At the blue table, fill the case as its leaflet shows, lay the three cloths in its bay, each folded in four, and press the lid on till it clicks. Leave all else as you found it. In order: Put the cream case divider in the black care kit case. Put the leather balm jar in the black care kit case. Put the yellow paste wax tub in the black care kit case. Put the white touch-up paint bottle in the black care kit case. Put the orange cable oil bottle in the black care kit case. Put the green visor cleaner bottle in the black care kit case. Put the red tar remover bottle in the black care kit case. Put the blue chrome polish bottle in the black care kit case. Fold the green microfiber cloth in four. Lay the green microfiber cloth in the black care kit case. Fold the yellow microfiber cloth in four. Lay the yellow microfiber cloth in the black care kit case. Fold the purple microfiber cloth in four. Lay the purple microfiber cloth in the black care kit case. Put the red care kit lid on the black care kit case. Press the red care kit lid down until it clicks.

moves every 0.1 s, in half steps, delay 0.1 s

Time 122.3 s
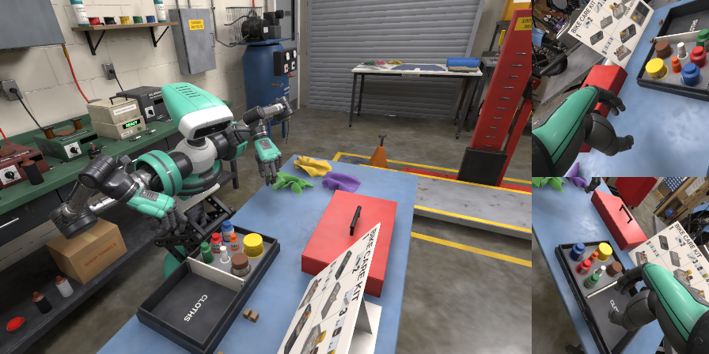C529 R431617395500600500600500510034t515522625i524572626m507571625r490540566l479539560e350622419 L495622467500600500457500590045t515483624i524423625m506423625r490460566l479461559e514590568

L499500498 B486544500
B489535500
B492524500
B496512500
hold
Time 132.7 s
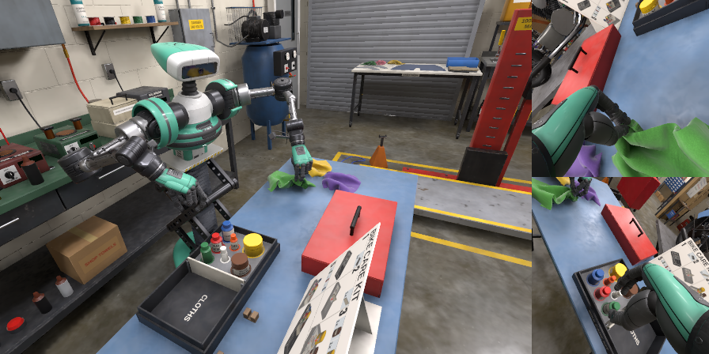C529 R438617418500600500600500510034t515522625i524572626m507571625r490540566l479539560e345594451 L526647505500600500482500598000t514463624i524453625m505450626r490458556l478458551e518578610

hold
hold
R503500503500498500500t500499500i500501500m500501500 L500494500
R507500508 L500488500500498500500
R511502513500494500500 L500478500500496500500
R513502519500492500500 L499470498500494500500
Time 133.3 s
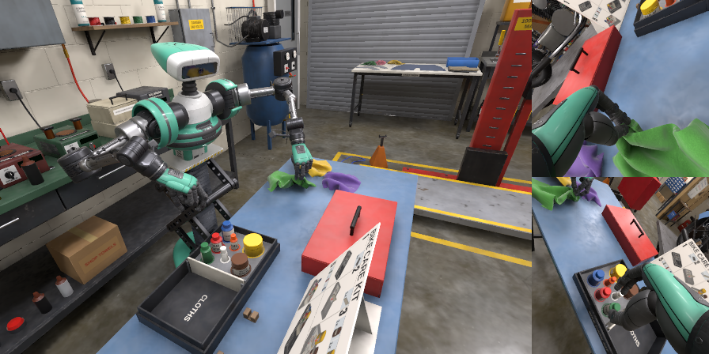C529 R438617418500600500599500510036t515522625i524572626m507572625r490540566l479539560e345594451 L526646504500600500481500598000t514463624i524453625m505450626r490457556l478458551e518577610

R520504525500490500500 L499462498500494500500
R524504530500488500500 L501454497500492500500
R526504531500488500500 L501448497500490500500e496470499
R526506531500488500500 L499444496500490500500
R527506533500488500500 L499442496500490500500
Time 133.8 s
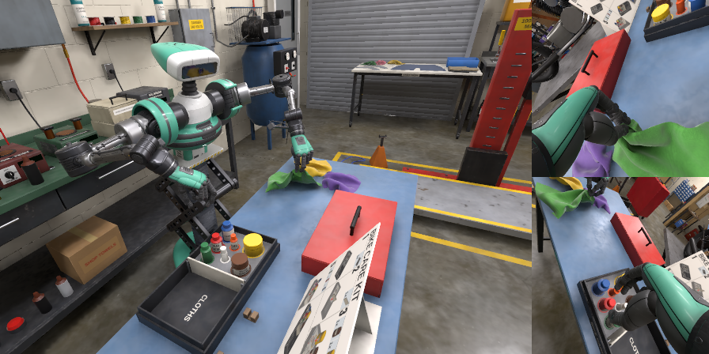C529 R444618425500600500598500520036t515521625i524572626m507572625r490540566l479539560e346587450 L527635504500600500474500597000t514463624i524453625m505450626r490457556l478458551e517572611

R527506533500486500500 L499444496500490500500
R529506532499486498500 L499444496500490500500
R529506532499488498500 L497444499500490500500
R527504533500488500500 L497444499500488500500
R527504533502486499500 L495442498500488500500e492468495
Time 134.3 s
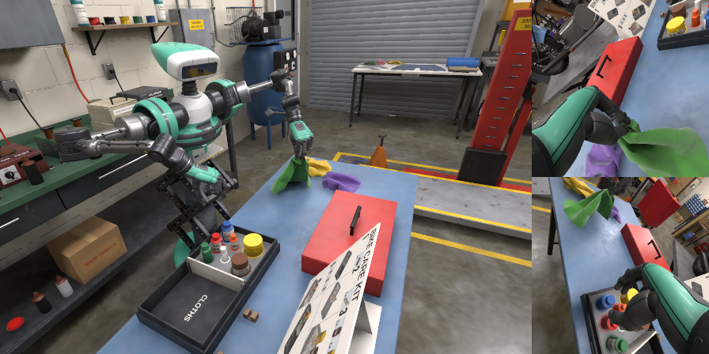C529 R451620434500600500595500532036t515521625i524572626m507572625r490540566l479539560e350574448 L526620503500600500465500594000t514463624i524453625m505450626r490457556l478458551e516566611

R527506533501486497500 L495444498502488499500
R526506531499486498500 L496444499502488499500
R526506531500488500500 L494444500500488500500
R527504533500488500500 L494442500500488500500
R527504533500486500500 L496444499500488500500
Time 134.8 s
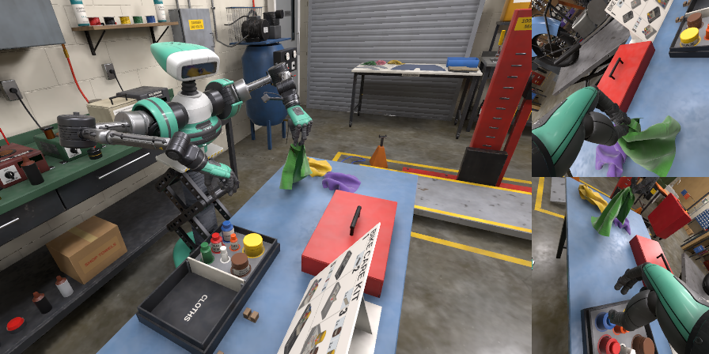C529 R459622442500600500590500543036t515521625i524572626m507572625r490540566l479539560e357564447 L525605503500600500455500589000t514463624i524453625m505450626r490457556l478458551e514559610

R526504531500486500500 L495444498500488500500
R526506531502488499500 L493446498500490500500e488472491
R526506529501488497500 L494452500500490500500e487472494
R522504526499490498500 L496458499500490500500
R516502522500492500500 L498466501500492500500
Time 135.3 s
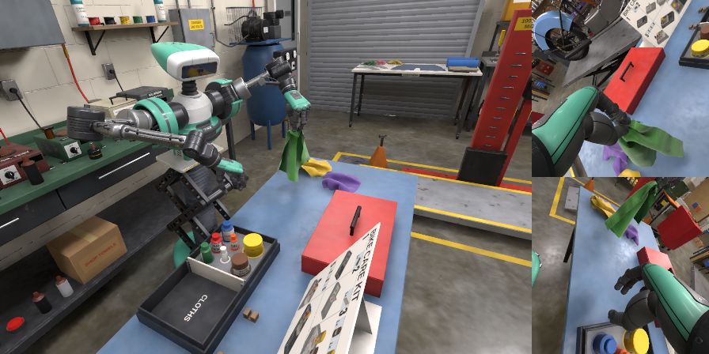C529 R466624451500600500584500554036t515521625i524572626m507572625r490540566l479539560e366559446 L524590502500600500446500584000t514463624i524453625m505450625r490457556l478458551e511552608

R512502515500494500500 L498474501
R508502510500496500500 L498484501500498500500
L497492499
hold
hold
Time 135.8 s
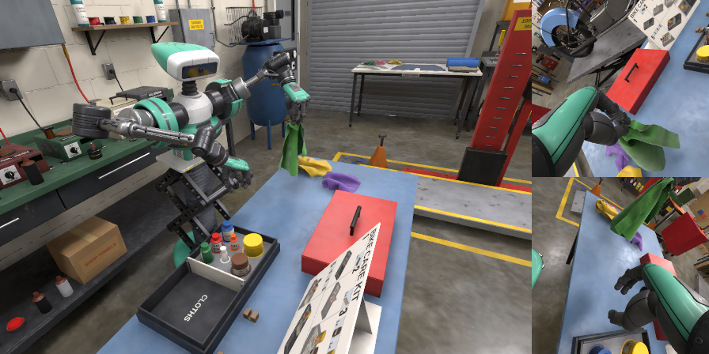C529 R469624454500600500581501558036t515521625i524572626m507572625r490540566l479539560e370557446 L523584502500600500442500582000t514463624i524453625m505450625r490457556l478458551e510550607

hold
hold
hold
hold
hold
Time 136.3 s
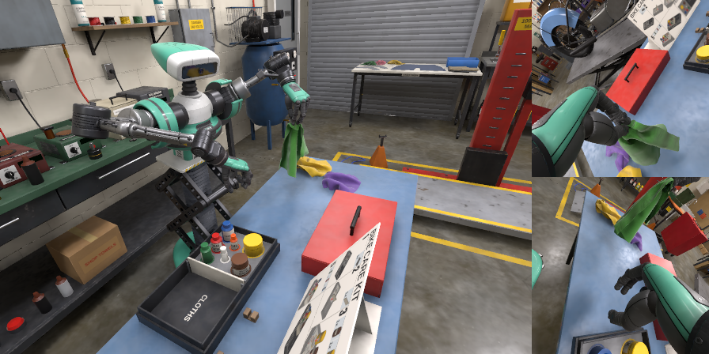C529 R469624454500600500581500558036t515521625i524572626m507572625r490540566l479539560e370558446 L523584502500600500442500582000t514463624i524453625m505450625r490457556l478458551e510550607

hold
hold
hold
hold
hold
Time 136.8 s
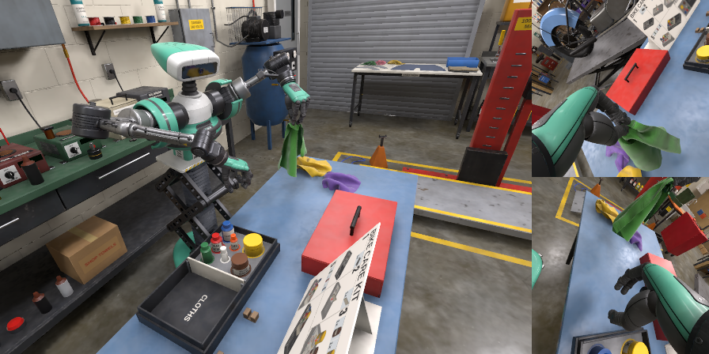C529 R469624454500600500581500558036t515521625i524572626m507572625r490540566l479539560e370558446 L523584502500600500442500582000t514463624i524453625m505450625r490457556l478458551e510550607

hold
hold
hold
hold
hold
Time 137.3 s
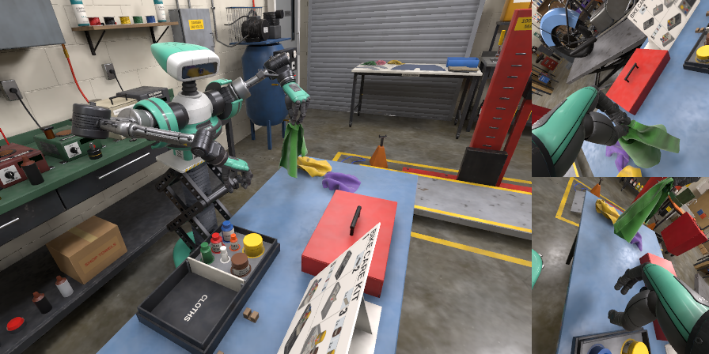C529 R469624454500600500581500558036t515521625i524572626m507572625r490540566l479539560e370558446 L523584502500600500442500582000t514463624i524453625m505450625r490457556l478458551e510550607

hold
hold
hold
hold
hold
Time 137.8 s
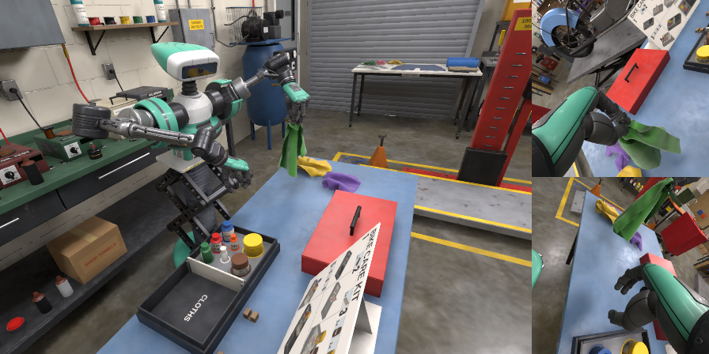C529 R469624454500600500581500558036t515521625i524572626m507572625r490540566l479539560e370558446 L523584502500600500442500582000t514463624i524453625m505450625r490457556l478458551e510550607

hold
hold
hold
hold
hold
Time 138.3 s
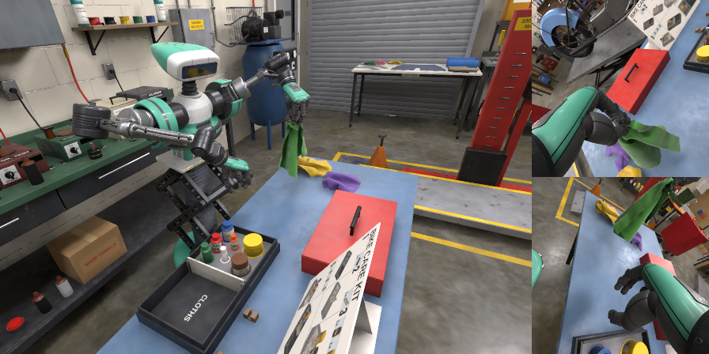C529 R469624454500600500581500558036t515521625i524572626m507572625r490540566l479539560e370558446 L523584502500600500442500582000t514463624i524453625m505450625r490457556l478458551e510550607

hold
hold
hold
hold
hold
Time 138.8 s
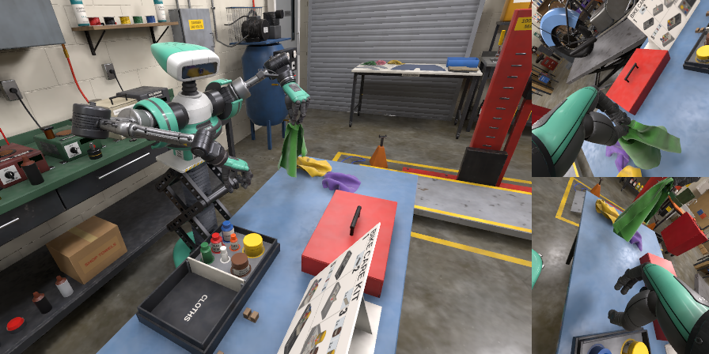C529 R469624454500600500581500558036t515521625i524572626m507572625r490540566l479539560e370558446 L523584502500600500442500582000t514463624i524453625m505450625r490457556l478458551e510550607

hold
hold
hold
hold
hold
